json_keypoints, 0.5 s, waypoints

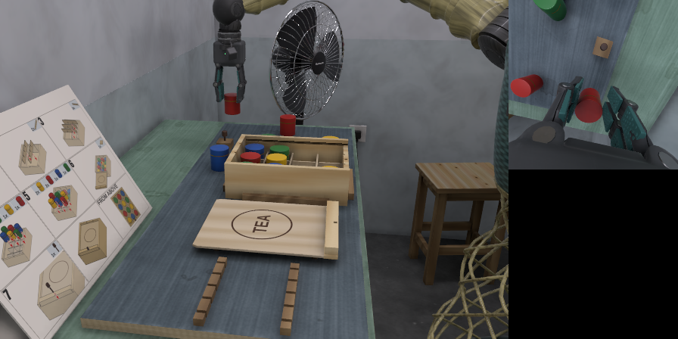R 713 -509 147, 1 0 -100, 95 -32 1, 45. Base. Camera 857 827 469, -14 -91 -38, -99 16 -1
{"arm": {"points": [712.2, -508.5, 266.7, 682.8, -498.1, 146.5, 743.9, -518.9, 147.0]}, "base": [0.0, 0.0, 0.000]}

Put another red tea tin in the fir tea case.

{"arm": {"points": [667.6, -423.5, 304.9, 644.5, -409.9, 184.8, 691.8, -437.5, 185.0]}, "base": [0.0, 0.1, 0.000]}
